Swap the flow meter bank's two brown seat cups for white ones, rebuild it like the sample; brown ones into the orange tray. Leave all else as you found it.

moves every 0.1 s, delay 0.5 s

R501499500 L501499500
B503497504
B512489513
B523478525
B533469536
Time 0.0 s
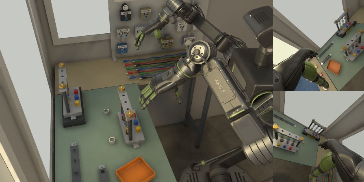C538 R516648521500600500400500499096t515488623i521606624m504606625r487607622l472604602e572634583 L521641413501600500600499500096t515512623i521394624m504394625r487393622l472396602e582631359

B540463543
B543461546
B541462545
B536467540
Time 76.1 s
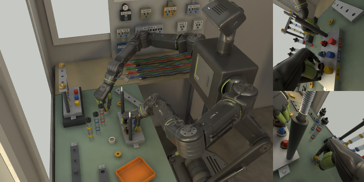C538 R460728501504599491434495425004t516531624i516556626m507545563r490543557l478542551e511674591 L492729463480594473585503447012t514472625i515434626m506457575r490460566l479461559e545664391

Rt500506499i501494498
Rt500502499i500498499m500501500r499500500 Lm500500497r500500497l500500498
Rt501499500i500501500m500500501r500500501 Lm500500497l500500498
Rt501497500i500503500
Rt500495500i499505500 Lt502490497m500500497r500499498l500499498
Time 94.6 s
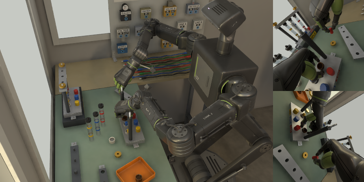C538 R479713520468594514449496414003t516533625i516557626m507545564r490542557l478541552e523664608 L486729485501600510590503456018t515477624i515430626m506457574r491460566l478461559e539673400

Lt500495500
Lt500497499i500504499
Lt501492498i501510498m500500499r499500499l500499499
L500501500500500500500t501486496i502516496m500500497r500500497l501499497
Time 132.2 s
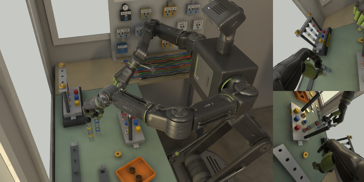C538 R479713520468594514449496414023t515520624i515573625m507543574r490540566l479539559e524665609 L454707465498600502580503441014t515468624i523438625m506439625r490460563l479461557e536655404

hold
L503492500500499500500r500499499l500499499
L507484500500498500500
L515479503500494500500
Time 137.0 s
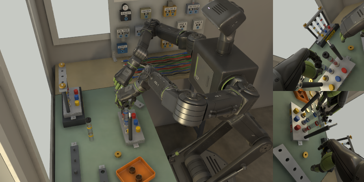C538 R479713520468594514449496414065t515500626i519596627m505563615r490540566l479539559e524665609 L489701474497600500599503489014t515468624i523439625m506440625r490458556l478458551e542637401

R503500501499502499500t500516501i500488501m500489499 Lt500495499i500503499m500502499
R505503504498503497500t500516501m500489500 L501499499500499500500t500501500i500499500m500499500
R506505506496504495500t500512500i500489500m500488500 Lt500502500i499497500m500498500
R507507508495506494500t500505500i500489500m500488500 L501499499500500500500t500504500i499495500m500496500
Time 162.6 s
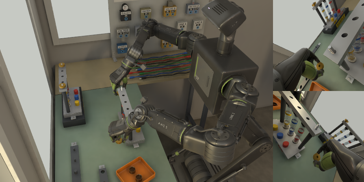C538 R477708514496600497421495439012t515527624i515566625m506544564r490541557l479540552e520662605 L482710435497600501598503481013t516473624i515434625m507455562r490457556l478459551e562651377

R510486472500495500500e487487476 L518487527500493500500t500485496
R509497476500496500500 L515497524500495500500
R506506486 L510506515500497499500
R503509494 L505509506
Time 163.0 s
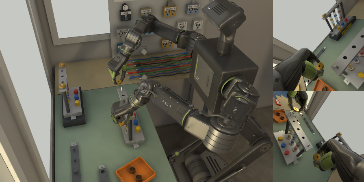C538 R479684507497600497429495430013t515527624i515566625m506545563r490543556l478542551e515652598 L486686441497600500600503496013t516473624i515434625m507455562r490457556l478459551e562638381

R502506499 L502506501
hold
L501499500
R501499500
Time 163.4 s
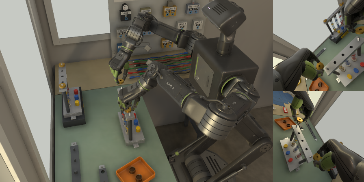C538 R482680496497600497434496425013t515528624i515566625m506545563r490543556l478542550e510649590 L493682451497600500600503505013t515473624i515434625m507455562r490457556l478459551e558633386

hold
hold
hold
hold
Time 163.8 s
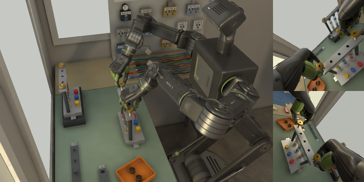C538 R483682495497600497434496425013t515527624i515566625m506545563r490543556l478542550e510650590 L493684452498600500600502506013t515473624i515434625m507455562r490457556l478459551e557634386

R502501500 L502501500500500501500
R502503500 L502503500
R502504500 L501504500
R501504500 L501504500
R501504500 L501504501
R501504500 L501504500
R501504500 L502504500
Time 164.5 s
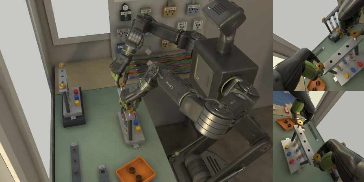C538 R483683495497600497434496425013t515527624i515566625m506545563r490543556l478542550e510650590 L494685452497600500600503506013t515473624i515434625m507455562r490457556l478459551e557634386

R502503500 L502504500
R502502500 L501502500
hold
R501499500
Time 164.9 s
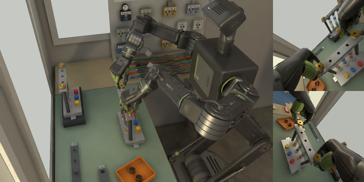C538 R483685495497600497434496425013t515527624i515566625m506545563r490543556l478542550e510651590 L493687452497600500600503506013t515473624i515434625m507455562r490457556l478459551e557636386

hold
R501498500500501500500 L501498500500501501500
R501499500500508500500 L501498500500507501500
R501499500500515500500 L501499500500515500500
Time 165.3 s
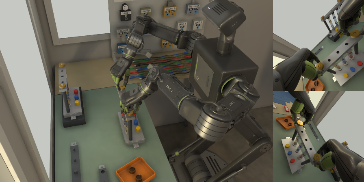C538 R483687495497600497434496425013t515527624i515566625m506545563r490543556l478542550e510652591 L494689452497600500600503506013t515473624i515434625m507455562r490457556l478459551e557636386

R501499499500518500500 L501499499500519500500
R501499500500519500500 L501499499500519500500
R501499500500519500500 L501499500500519500500e509505492
R501499500501518500500 L501499500500518500500
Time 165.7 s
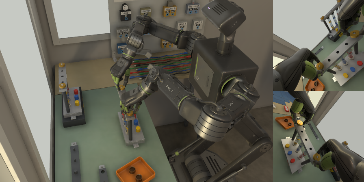C538 R483687495497600497430496428013t515528624i515566625m506545563r490543556l478542550e510652590 L494689452496600500600504502013t515473624i515434625m507455562r490457556l478459551e557637385

R501499500501511500500 L501499500500511501500t499486496
R501499500500504500500t504515496
hold
hold
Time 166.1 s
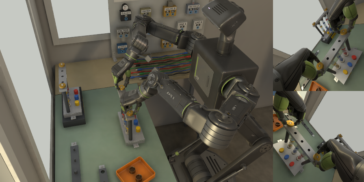C538 R483687495497600497413496450013t514527624i515566625m506545563r490543556l478542550e508649586 L494689452497600501596503474013t516473624i515434625m507455562r490457556l478459551e561640381

Rt501508498i501492498 Lt499493498i501508498
Rt499500500i500499500 Lt501500500i500499500
Rt499498500i500502500 Lt500502500i500498500
R502499502t499496500i500504500 L504499501t500504500i500496500
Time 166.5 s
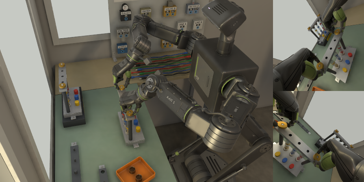C538 R483687495496600498409496459013t515528624i515566625m506545563r490543556l478542550e507648583 L494689452496600501593504464013t516473624i515434625m507455562r490457556l478459551e562641380

R507499514t500491500i500508500m500499503r500499502l500499501 L515499506t499507500i500493500m500501503r500501502l500501501
R512499526t501493500i500509500m500499506r500496503l501498505 L526498510i500492500m500502507r501503503l500501504
R515499524m500500507r500499505l500499504 L527498506i501496500m500502507r500502506l500501503
R518499512m500500506r500499504l501498504 L521499497m499500506r500501504l501501505
R518499496m500500505l501499504e499493496 L511500485500500499500m499499505l501501504
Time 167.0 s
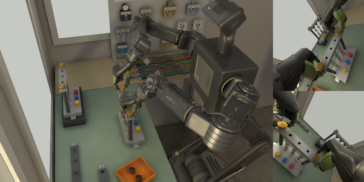C538 R483687495496600498409496459016t514525624i515568625m506545563r490543556l478542550e507648583 L494689452496600501593504465016t516475624i515432625m507455562r490457556l478459551e562641380

R517499484i500498500m500500504r500501504l501499504 L502500476i500502500r500500502l501501504
R513500475r500501504 L492500473i499502500m500500502r500500502l500500502
R507500469r500500502 L484500473i498499500r500500502
R494500475r500499501l500500501 L480501484i497493501m500500501r500500502l500500501
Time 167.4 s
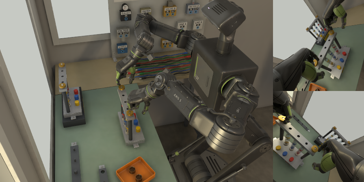C538 R489687504496600498409495459028t515518624i515578625m506544570r490541561l478540555e511649592 L504689454496600501593504464026t515481624i515422625m507457570r490460561l478460555e567641377

R485500488r500499501 L481501500i497493501r500500502
R483500505i500499500 L489499517i499499500e484492510
R485499518i500499500 L499498526
R491498525 L510497527
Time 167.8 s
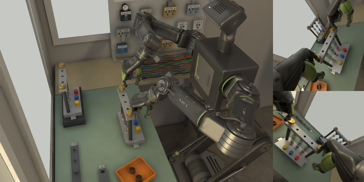C538 R494687496496600498409496459026t515518624i515574625m506544574r490541565l479539559e507646583 L502688445497600501593504464023t515482624i517430625m506457574r490460564l478461559e572644374

R497499527 L517498523
R508499521i499493499 L521499512i502508499
R516498511i500494499 L519499499i502509499
R518498496i500498500 L511499484i501504500
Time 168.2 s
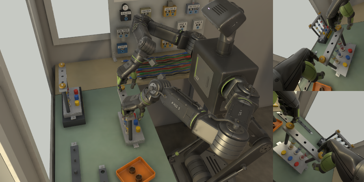C538 R487687494497600498409496459027t515518624i516576626m506544574r490540566l479539560e506647582 L496689447497600501593503465026t515481624i514423626m506456574r490460566l478461560e568643376

R516500484i500501500 L502500475i500500501
R511500476 L493500474
R505500473i501504501 L485501477i498495500
R494500479i500506501 L481501488i497492500
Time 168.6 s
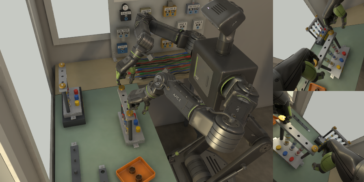C538 R488687504496600498409496459027t515518624i515575625m506544574r490540566l479539560e511648591 L503689454497600501593503464026t515482624i515424625m506456574r490460566l478461560e565640378

R486500490i500504501 L482500502e489496506
R483499505i500501500 L491499516i500499500e485492510
R485498517i500499500 L500498525
R491498524 L510498526
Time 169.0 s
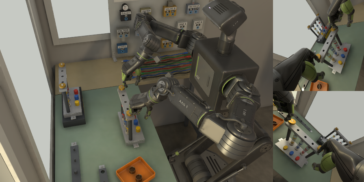C538 R494687496496600498409496459025t515518624i515573625m507544574r490540566l479539560e507647583 L502689445497600501593504464023t515482624i516429625m506456574r490460566l478461560e572644374

R497499526i499496499 L517499523i501505500
R508499521i499493499 L520499512i502509500
R516499511i500494499 L519499499i502510500
R518499496e499494496 L511499485i501505500
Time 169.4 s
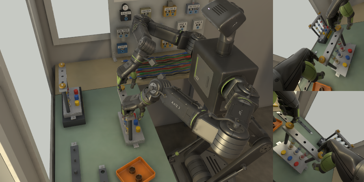C538 R487687494497600498409496459028t515518624i516578626m506544574r490540566l479539560e506647582 L497689447497600501593503465027t515481624i514422625m506456574r490460566l478461560e568642376

R517500484i500500501 L502499476i499500500
R512500477 L493500474i499498500
R505499473i501504501 L485500476i498495500
R494499479i501506501 L482501488i498492500
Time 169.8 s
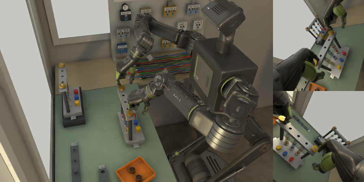C538 R487687504496600498409496459027t515518624i515575625m506544574r490540566l479539560e511649591 L503689454497600501593503464026t515482624i515425625m506456574r490460566l478461560e565640378

R486500490i500504500 L483501502i499494500
R484500505i500501500 L490499516i500499500
R485499517 L500497525e484491511
R490498524i500499500 L510498527e488491509
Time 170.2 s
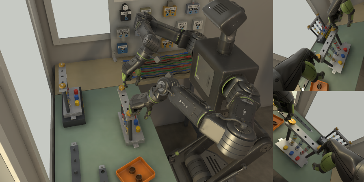C538 R494687496496600498409496459025t515518624i515573626m507544574r490540566l479539560e507646583 L502689445497600501593504464024t515481624i516428625m506456574r490460566l478461560e572643374

R497499527 L517499524i501505500e493493506
R508499522i499493499 L520499513i502509500
R516498511i499493499 L519498499i501510500
R518498495i500497499 L511499484i500503500
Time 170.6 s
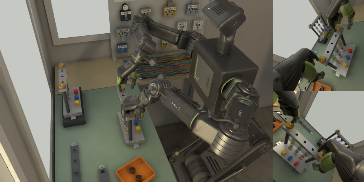C538 R488687494497600498409496459027t515518624i516577626m506544574r490540566l479539560e507647582 L497689447497600501593503465027t515481624i515422625m506456574r490460566l478461560e568643376

R517499484i500501500 L502500475i500499500
R511500477 L493500474
R504500473i501504501 L485500477i498495500
R494500479i500505501 L481501488i498493501
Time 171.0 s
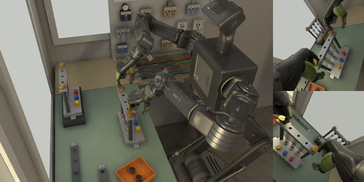C538 R489687504496600498409496459026t515518624i515574625m506544574r490540566l479539560e511648592 L504689454497600501593503464025t515482624i515426625m506456574r490460566l478461560e566640378

R486500490i500504501 L482501501i498494500
R484499505i500501500 L491499516i500499500
R485499515i500499500 L499498524i500501500
R492498513 L503498518e490493508
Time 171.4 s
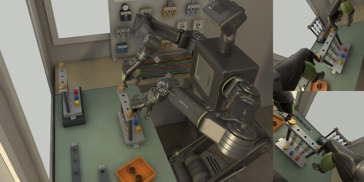C538 R494687497496600498409496459025t515518624i515572625m507544574r490540566l479539560e509647586 L503689446497600501593504464023t515482624i516430625m506456574r490460566l478461560e571643374

hold
R501499503i499495499 L503498503i502506500
Ri499494499 Li502507500
Ri499493499 Li502508499
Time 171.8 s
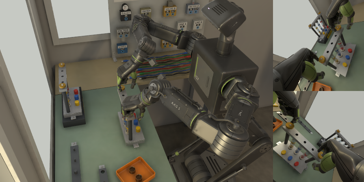C538 R487687495497600498409496459028t515518624i516578626m506544574r490540566l479539560e507648584 L497690448497600501594503465028t515481624i514421625m506456574r490460566l478461560e566642377

R502499503i500493499 L503499502i502509499
R502499511i500492499 L508499508i502510499
R501499521e509500517 L515499516i502510499
R506499523i500490499 L520499514i502512499
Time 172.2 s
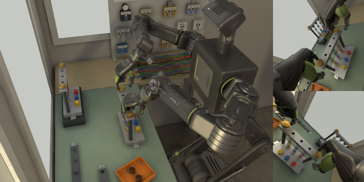C538 R486687496496600498409496459029t515518624i515579626m506544574r490540566l479539560e508648585 L497689450497600501594503465028t515482624i514420626m506456574r490460566l478461560e565641378

R515498515i501490499 L521499503i501513499
R518499500i501496500 L514499488i500504500
R517499487i500503501 L504499477i499496500
R512500478i500505501 L495500474i499494500
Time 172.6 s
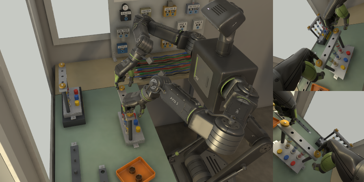C538 R485687498496600498409496459029t515518624i514580625m506544574r490540566l479539560e508648586 L498689452497600501594504465029t515482624i515419626m506456574r490460566l478461560e565641378

R507499474 L488500477
R498500479i500507501 L483500487i498492501
R489500487 L483500499i498493501
R484499501i500501500 L489499513i499498500
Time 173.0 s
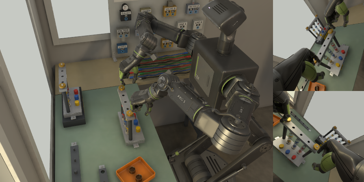C538 R491687503496600498409496459024t515518624i515570625m506544574r490540566l479539560e511648591 L505689452497600501593504464023t515482624i516431625m506456574r490460566l478461560e568641377

R484499514 L497498523i500501500
R489499522 L506498526e486492510
R495499527 L515499525e492490508
R504499525i499494499 L520499517i502508500e499495502
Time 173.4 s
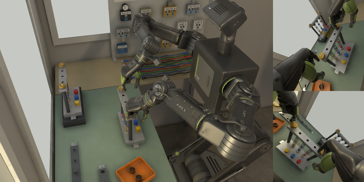C538 R492688493496600499409496459027t515518624i515575626m506544574r490540566l479539560e507646582 L499690444497600502593503464026t515481624i515424625m506456574r490460566l478461560e571643374

R514499516i499493499 L521499504i502510500e507500496
R518498500 L514499488i501507500
R518499487i500500501 L505500477i500501500
R513500478i500501500 L495500475i499498500
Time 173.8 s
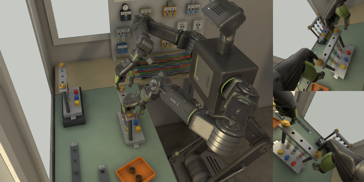C538 R485688499497600498409496459029t515518624i515581626m506544574r490540566l479539560e509648588 L499690452497600501594503465030t515482624i514417625m506456574r490460566l478461560e565640379

R508500473i501503501 L487500475
R497500477i501505501 L482500484i498492500
R488500486 L482501497i498492500
R484500501i500501500 L488500513i500498500
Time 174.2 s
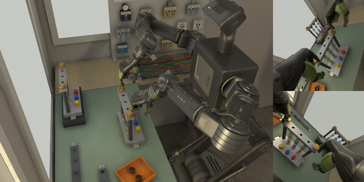C538 R492687502496600498409496460025t515518624i514572625m507544574r490540566l479539560e510648590 L505689451497600501593504464024t515482624i517429625m506456574r490460566l478461560e570641376

R484499514 L497498524i500501500
R489498522e509502520 L507497526
R494499527i499498499e512502525 L515498524
R504499524i499494499 L519499516i502508500e499494503
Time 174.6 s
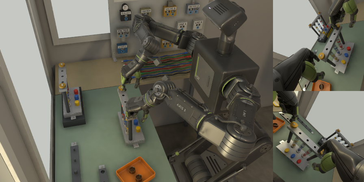C538 R492687493496600499409496459027t515518624i515575626m506544574r490540566l479539560e506647582 L499690443497600502593503464026t515481624i515424625m506456574r490460566l478461560e572643374

R514499516i499493499 L520499504i502511500
R518498501i500496500 L514499489i501508500
R518499487i500499500 L506499478i500501500
R513499477i500501500 L496500474i500498500
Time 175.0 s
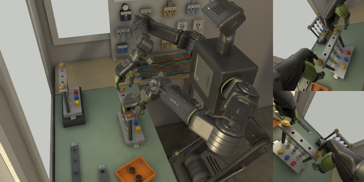C538 R485688498497600498409496459029t515518624i516581626m506544574r490540566l479539560e508648585 L498690451497600501594503465029t515481624i513417625m506456574r490460566l478461560e565642378

R508499472 L487500475i498496500
R497500477i501506501 L482500484i498492500
R488501486 L481501497i498491501
R484500501i500501500 L488500512i500498500
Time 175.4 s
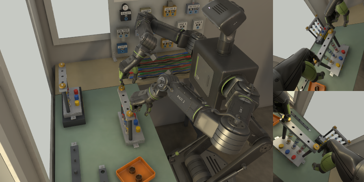C538 R491687503496600498409496459026t515518624i514573625m506544574r490540566l479539560e511648592 L505689452497600501593504464024t515482624i516428625m506456574r490460566l478461560e568641377

R484498514 L497498523i500501500e484491511
R489498523 L507497527
R495499527i499498500 L516498526i501503500
R505499524i499494500 L522499517i502508500
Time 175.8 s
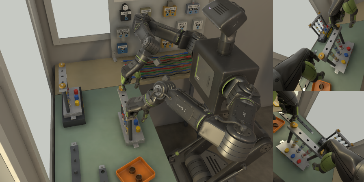C538 R491688493497600499409496459027t515518624i515576625m506544574r490540566l479539560e506647581 L498690444497600502593503464026t515481624i515423625m506456574r490460566l478461560e570643375

R514499515i500493500 L523499504i502510500
R518499500 L516499487
R518499487i500499500 L507500475i499500500
R513499478i500501500 L496500472
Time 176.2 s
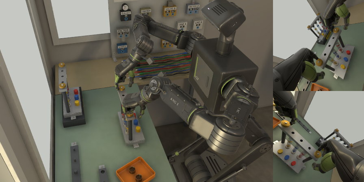C538 R485688500496600498409496459029t515518624i515580626m506544574r490540566l479539560e509648588 L499690453497600501594503465029t515482624i514417625m506456574r490460566l478461560e565640379

R507500473e489490473 L486499475
R497500478i501506500e492492478 L481499486i499497500
R489499487i500506500e495499487 L481500500
R485499501i500502500 L487500514i500499500
